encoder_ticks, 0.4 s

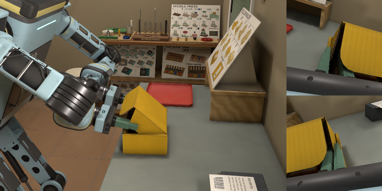R joints 96 25 -127 123 -21 -104 121, 463 -104 98, 98 3 -22, 3 -100 -3, 2. L joints 70 29 -99 122 -35 -100 97, 452 92 99, 97 5 -24, 6 -100 3, 18. Torso joints 428. Base. Camera 608 -1147 610, -10 93 -36, 99 11 1
3142,2331,605,3452,1811,868,3421,2,2847,2378,922,3441,1655,910,3154,18,428,0,0,2048

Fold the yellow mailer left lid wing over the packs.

3141,2330,604,3451,1809,866,3421,0,2782,2373,938,3498,1588,865,3096,18,428,0,0,2048
